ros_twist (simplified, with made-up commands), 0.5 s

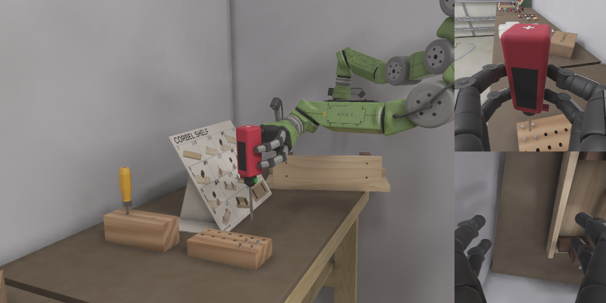R 520 -529 220, 13 4 -99, -31 95 0, 112, tips 18 -64 147, 18 64 146, -18 64 147, -18 -64 147. L 495 353 247, 22 94 -25, 97 -23 0, 34, tips 18 24 140, 18 -27 145, -18 -27 144, -18 24 142. Base. Camera 102 1188 420, 47 -87 -17, -88 -47 -4

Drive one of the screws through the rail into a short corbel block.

right_twist: {linear: {x: -0.012, y: 0.013, z: -0.005}, angular: {x: 0.00, y: 0.02, z: -0.03}}
right_gripper: {position: 0.112}
right_thumb: {thumb_x: 0.000, thumb_y: 0.000, thumb_z: 0.000}
right_index: {index_x: 0.000, index_y: 0.000, index_z: 0.000}
right_middle: {middle_x: 0.000, middle_y: 0.000, middle_z: 0.000}
right_ring: {ring_x: 0.000, ring_y: 0.000, ring_z: 0.000}
left_twist: {linear: {x: -0.010, y: -0.006, z: -0.013}, angular: {x: 0.00, y: 0.00, z: 0.00}}
left_gripper: {position: 0.019}
left_thumb: {thumb_x: 0.000, thumb_y: 0.001, thumb_z: 0.003}
left_index: {index_x: 0.000, index_y: -0.001, index_z: -0.002}
left_middle: {middle_x: 0.000, middle_y: 0.000, middle_z: 0.000}
left_ring: {ring_x: 0.000, ring_y: 0.000, ring_z: 0.000}
cmd_vel: {linear: {x: 0.000, y: -0.001}, angular: {z: -0.001}}
